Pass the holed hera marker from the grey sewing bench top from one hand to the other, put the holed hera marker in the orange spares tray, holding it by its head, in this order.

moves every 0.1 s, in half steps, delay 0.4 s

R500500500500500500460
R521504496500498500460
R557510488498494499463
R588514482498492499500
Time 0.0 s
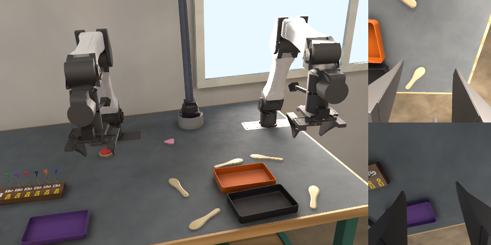C524 R434615457501600500600499509075 L582615471500600500599500510075

R606516479498490499500
R617518478496488500500
R621520480496486500500
R621522480497484498500
R619524479497482498500
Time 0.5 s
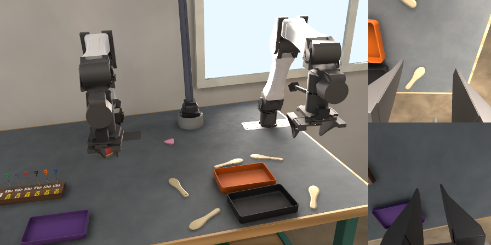C524 R448617454501600499599499514031 L582615471500600500599500510075

R615528479496480500500
R612532480496478500500
R596538485496474500500
R575542489494470499500
R547536494496474500500
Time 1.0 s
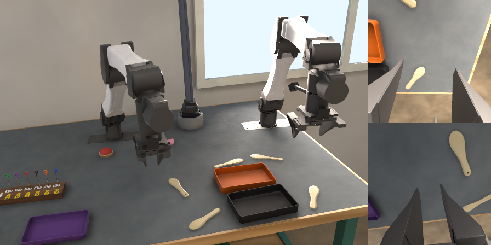C524 R476622449503600494596498529031 L582615471500600500599500510075

R523520497
R505508498500494500500
hold
hold
R501506498
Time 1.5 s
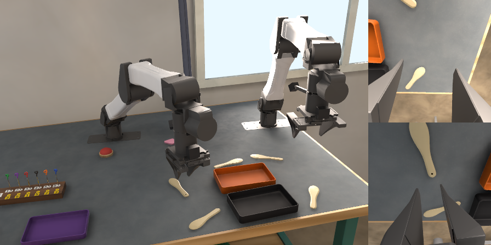C524 R492630446506599491589499546031 L582615471500600500599500510075

R502522501503496504500
R501540503506494506500
R499554502508494507500
R499552502506494506500
R499546502504496505500
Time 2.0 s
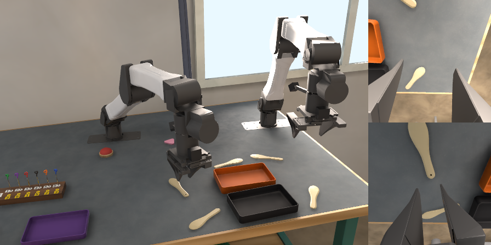C524 R492631446506600492588499547031 L582615471500600500599500510075

R499540502503498502500
R500532500502498501500
R500524500
hold
hold
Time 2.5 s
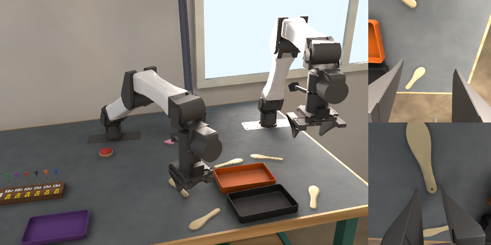C524 R492642447502600497587500549031 L582615471500600500599500510075

R500510500502498501479
hold
R499510497
R495510497498498503494
hold
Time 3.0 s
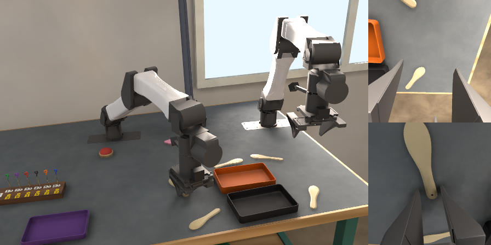C524 R492644447502600498587499550029 L582615471500600500599500510075

R493510496500500504494
hold
hold
R495482497498498503500 L475498504488506509475
R495458497497498501500 L451496509476510519500
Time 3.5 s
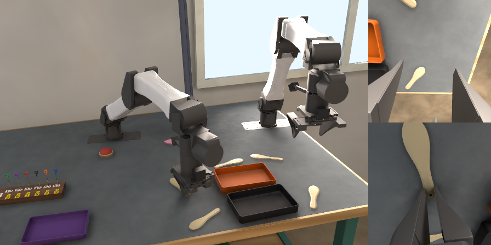C524 R493644447503600498587498550014 L582615471500600500599500510075

R498448499491496491500 L436492512468514524500
R502452501485492478500 L433492513468516525500
R504448505479490468500 L433492513468518525500
R505450507477488464500 L435490514468520525500
R504454514478488462500 L435492514468520525500
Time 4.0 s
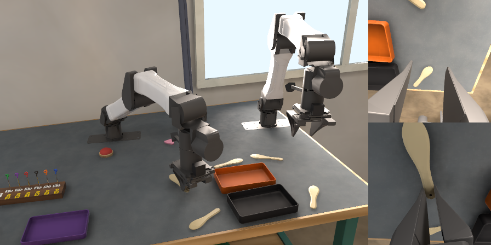C524 R493638447505600496586498551014 L575614473490599488599510504050

R504454518479486463500 L435494514470520525500
R508454523481484464500 L434494516469520526500
R510454526481484464500 L434492516469522526500
R513452530482482462500 L433490518471524527500
R513450535483482461500 L433490518474526527500
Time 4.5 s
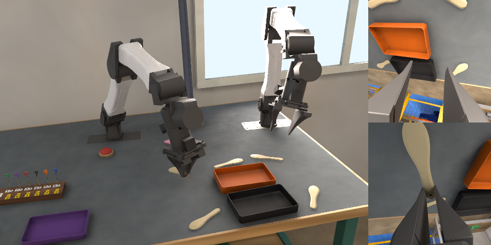C524 R494627449533593481579484559014 L560613476467589467594529485050

R514448537486480460500 L436490517474526527500
R514448540489480462500 L437490518475526528500
R514448540491480463500 L439490519477526529500
R514450540494480462500 L439490519481526530500
R515452543496478461500 L439490519482526531500
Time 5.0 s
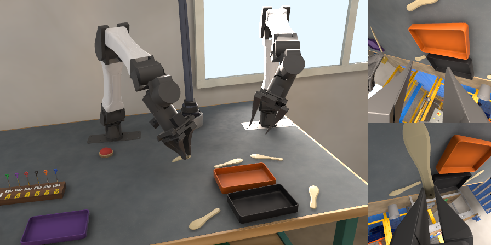C524 R496616456561575476563471572014 L545611480443570458581543461050

R515452543499478461500 L443490516486528533500
R516454541502480460500 L447492516488528534500
R519458540505480459500 L450492516489526535500
R521462537509482459500 L455492514494526536500
R524464532511482460500 L459492512496526537500
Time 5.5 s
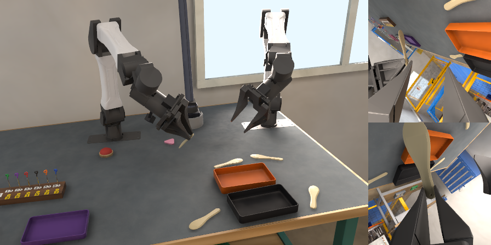C524 R500605466584552486540458581014 L531609484420547463559552438050

R524468527512484461500 L465494510497524537500
R523472524515486460500 L467494509497522537500
R522480519517486461500 L473492508499520534500
R517488514514488467500 L480494507501518528500
R510492510510492478500 L489498508501512519500
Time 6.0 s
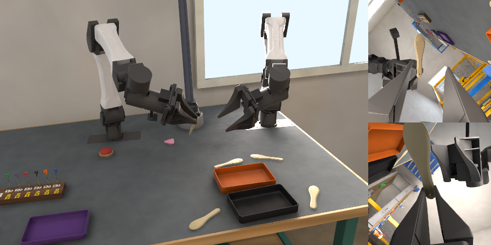C524 R505596474597523501513444582014 L521607487404519479528561426050

L496500507501506507500
R500498504502498497500
hold
hold
R501502503 L480496507509504500497
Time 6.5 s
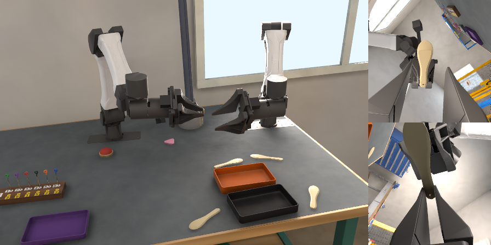C524 R508593476600501508494436577014 L516606488401500490508564423050

L461492508517504503497
L453492506520504502500
L460496503517502503500
L468498500
L475500500
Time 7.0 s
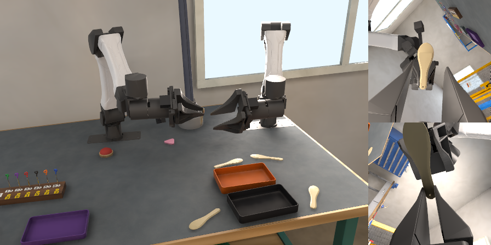C524 R508593476600500509494436577014 L513605489400500491506568427047

hold
hold
hold
L498500499500500500474
hold
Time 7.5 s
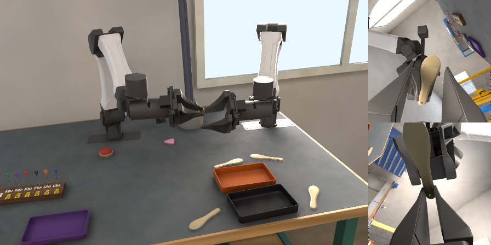C524 R508593476600500509494436577014 L506605489400500492505573432047

hold
hold
hold
hold
L498498499500500500490
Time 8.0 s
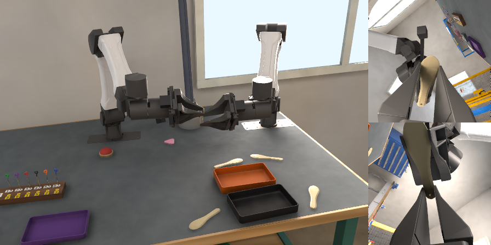C524 R508593477600500509493436576014 L506605489400500492505573432026

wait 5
R500502500500498500524
hold
hold
hold
R482498499498504499500 L504500497496502495500
R452500496498510499500 L509502496488506484500
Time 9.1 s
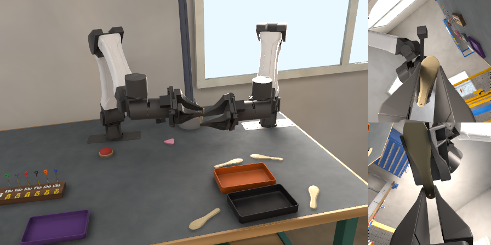C524 R508594477600500509493435576035 L506605489400500493505573432026

R432500494500518500500 L514504496480508475500
R427498491500530500500 L518504496477508471500
R431496492500534500500 L524506495476508468500
R435498489500532500500 L526506490475508468500
R452500492501522498500 L528508486476508466500
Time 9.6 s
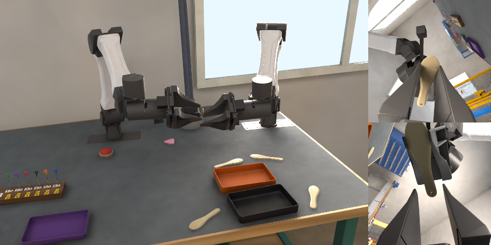C524 R503594476600500505496436576038 L507605489400506494508569428026

R472500496 L531506481476508466500
L533508477478506465500
R498498499500502500500 L535510474478506465500
R500498500 L538514473479506463500
L540516470480506462500
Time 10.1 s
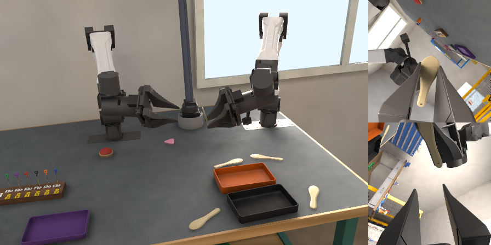C524 R489594474599500483513436576038 L513607486405531497519551416026

L541518468483504461500
L542518466484504459500
L545520465487504458500
L546522464488504459500
L543524464491506458500
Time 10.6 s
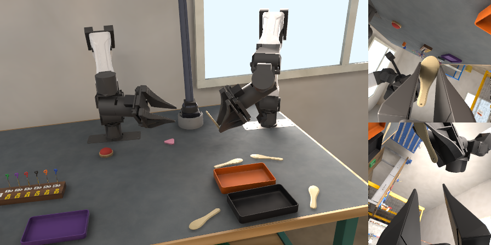C524 R488593474598500482514436575038 L521610480418556494526529408026

L543526464494506458500
L542526466497506457500
L539528467498506458500
L535530469501508457500
L533530473503508458500
